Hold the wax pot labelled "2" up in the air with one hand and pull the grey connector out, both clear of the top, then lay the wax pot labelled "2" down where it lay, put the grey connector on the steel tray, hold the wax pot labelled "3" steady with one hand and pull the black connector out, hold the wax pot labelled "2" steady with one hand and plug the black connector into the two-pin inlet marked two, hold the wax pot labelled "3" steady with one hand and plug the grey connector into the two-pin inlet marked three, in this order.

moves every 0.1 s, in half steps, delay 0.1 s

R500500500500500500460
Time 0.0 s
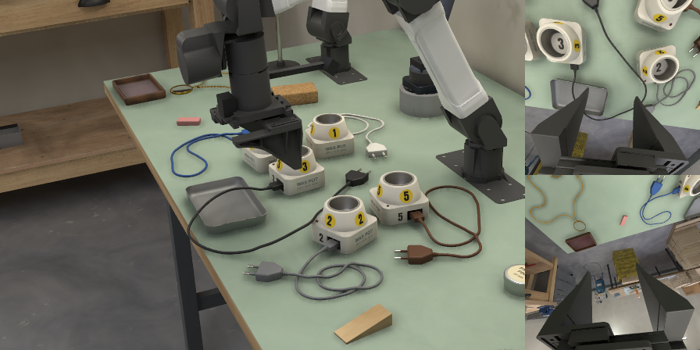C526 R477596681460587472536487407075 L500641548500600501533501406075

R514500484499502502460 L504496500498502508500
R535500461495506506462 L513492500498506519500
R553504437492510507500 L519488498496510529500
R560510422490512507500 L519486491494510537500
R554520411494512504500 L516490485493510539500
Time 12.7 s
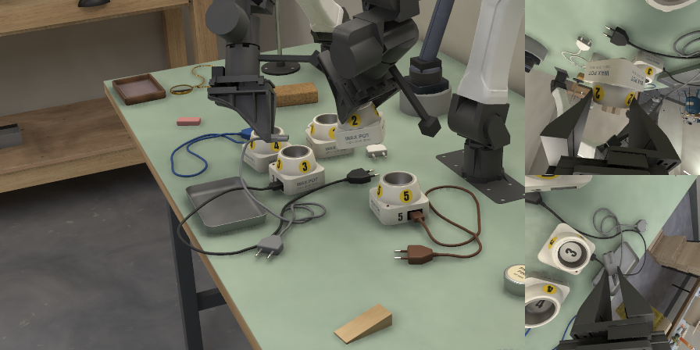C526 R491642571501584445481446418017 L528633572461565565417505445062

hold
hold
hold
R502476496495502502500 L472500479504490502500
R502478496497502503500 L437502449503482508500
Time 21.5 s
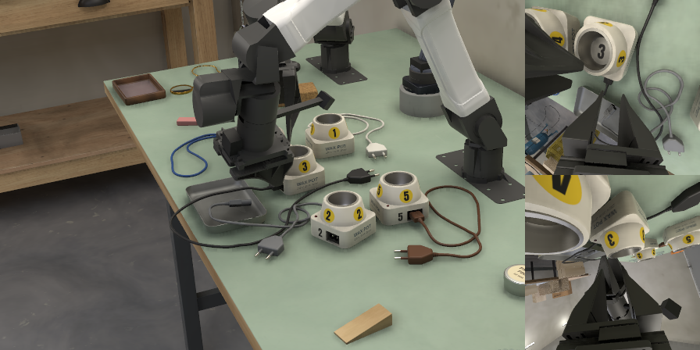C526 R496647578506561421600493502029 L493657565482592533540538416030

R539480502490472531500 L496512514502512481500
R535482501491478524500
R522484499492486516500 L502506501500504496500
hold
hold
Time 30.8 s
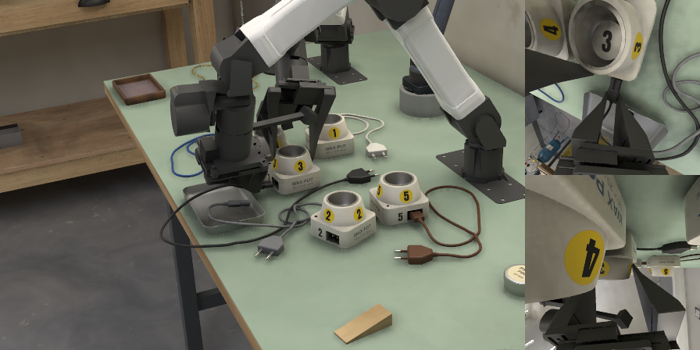C526 R501656580511560421596514524063 L484661567477591534532540414017

L486500502490528507500
L490502502490534502500
L491504500496518500500
L496506500
hold
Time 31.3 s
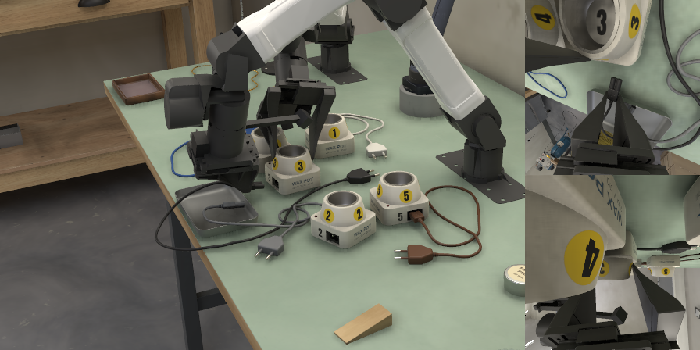C526 R501656580512560421596514524063 L481661567477591533521538410017

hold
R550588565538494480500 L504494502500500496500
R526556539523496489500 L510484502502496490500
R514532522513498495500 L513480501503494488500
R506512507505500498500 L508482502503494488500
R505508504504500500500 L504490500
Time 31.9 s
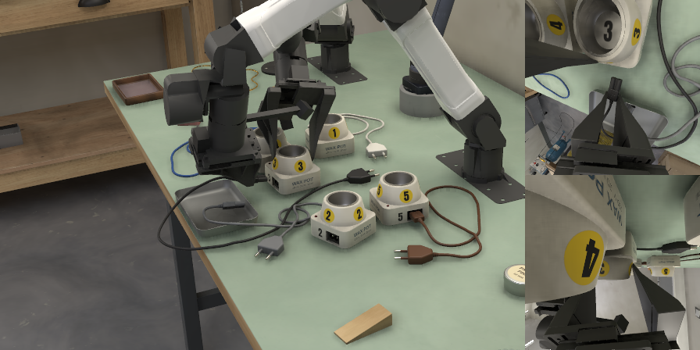C526 R501655579511559420596514524063 L483658567480592534525538411017

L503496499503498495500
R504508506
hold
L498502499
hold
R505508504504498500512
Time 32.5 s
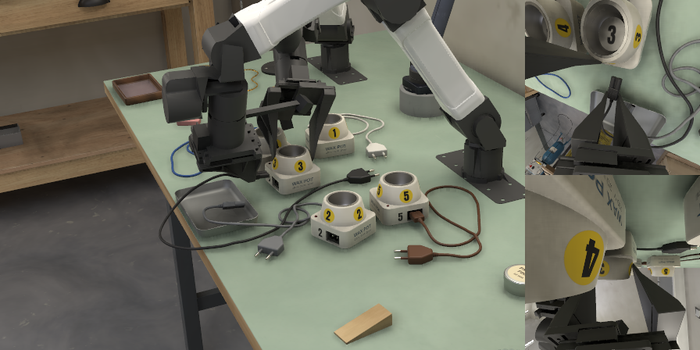C526 R501655579511559420596514524063 L484656567482592534526538411017

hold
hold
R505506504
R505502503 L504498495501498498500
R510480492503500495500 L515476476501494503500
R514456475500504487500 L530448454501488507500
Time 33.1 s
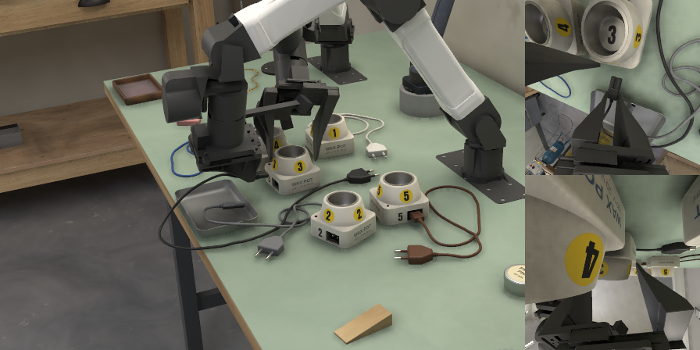C526 R501656579511560421596514524075 L483656567482592534526538411017

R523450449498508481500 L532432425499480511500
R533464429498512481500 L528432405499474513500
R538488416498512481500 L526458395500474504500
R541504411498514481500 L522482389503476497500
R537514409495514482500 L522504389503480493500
